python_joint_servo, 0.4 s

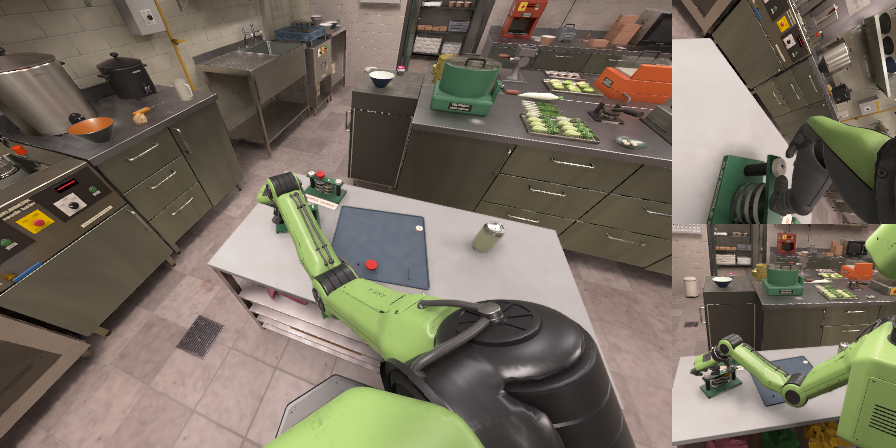R joints 39 -5 75 -70 -46, 705 -128 88, 28 -36 -89, 78 62 0, 17, tips 17 25 106, 17 70 107, 6 44 74, -10 40 66. Torso joints 578. Head -28 49. Camera 119 -37 633, 58 -31 -75, -48 -88 0
arm.servo_j([0.677, -0.084, 1.317, -1.216, -0.806])
arm.gripper.move(0.017)
arm.move_thumb(0.017, 0.025, 0.106)
arm.move_index(0.017, 0.070, 0.107)
arm.move_middle(0.006, 0.044, 0.074)
arm.move_ring(-0.010, 0.040, 0.066)
torso.move(0.578)
head.move(-0.495, 0.847)

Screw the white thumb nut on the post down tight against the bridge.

arm.servo_j([0.666, -0.083, 1.296, -1.184, -0.807])
arm.gripper.move(0.009)
arm.move_thumb(0.017, 0.030, 0.106)
arm.move_index(0.017, 0.062, 0.107)
